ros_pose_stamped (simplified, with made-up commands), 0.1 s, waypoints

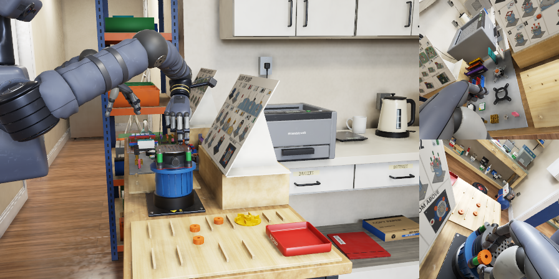R 528 -57 194, -2 -4 -100, -55 -84 4, 29, tips 15 25 125, 24 68 126, 6 68 125, -10 41 66, -21 39 60. L 471 305 240, 0 0 -100, -100 0 0, 96, tips 15 12 123, 21 -106 124, 4 -106 125, -13 -107 122, -28 -104 102. Base. Camera -62 -1149 446, 52 83 -20, 85 -53 -1
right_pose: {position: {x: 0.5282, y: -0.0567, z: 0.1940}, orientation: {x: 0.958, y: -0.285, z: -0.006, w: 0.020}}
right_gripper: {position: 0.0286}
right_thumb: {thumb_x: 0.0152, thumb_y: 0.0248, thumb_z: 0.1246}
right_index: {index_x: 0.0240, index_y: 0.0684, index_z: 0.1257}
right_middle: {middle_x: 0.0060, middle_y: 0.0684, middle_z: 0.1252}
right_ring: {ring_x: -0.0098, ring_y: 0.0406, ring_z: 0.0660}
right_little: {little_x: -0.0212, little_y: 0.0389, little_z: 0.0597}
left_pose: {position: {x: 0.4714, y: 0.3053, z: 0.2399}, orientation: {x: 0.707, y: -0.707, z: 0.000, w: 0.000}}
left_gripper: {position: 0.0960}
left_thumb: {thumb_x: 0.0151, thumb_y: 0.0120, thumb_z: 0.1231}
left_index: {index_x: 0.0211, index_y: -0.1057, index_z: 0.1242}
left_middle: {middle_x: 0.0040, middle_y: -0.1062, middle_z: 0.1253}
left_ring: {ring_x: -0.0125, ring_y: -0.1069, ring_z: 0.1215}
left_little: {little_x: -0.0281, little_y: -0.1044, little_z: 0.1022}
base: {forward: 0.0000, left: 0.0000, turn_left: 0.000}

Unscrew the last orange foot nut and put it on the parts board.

right_pose: {position: {x: 0.5285, y: -0.0574, z: 0.1929}, orientation: {x: 0.961, y: -0.277, z: -0.008, w: 0.020}}
right_gripper: {position: 0.0178}
right_thumb: {thumb_x: 0.0152, thumb_y: 0.0309, thumb_z: 0.1246}
right_index: {index_x: 0.0240, index_y: 0.0624, index_z: 0.1257}
right_middle: {middle_x: 0.0060, middle_y: 0.0634, middle_z: 0.1252}
right_ring: {ring_x: -0.0099, ring_y: 0.0404, ring_z: 0.0653}
right_little: {little_x: -0.0210, little_y: 0.0388, little_z: 0.0598}
left_pose: {position: {x: 0.4717, y: 0.3042, z: 0.2393}, orientation: {x: 0.707, y: -0.707, z: 0.000, w: 0.000}}
base: {forward: 0.0000, left: 0.0002, turn_left: -0.001}
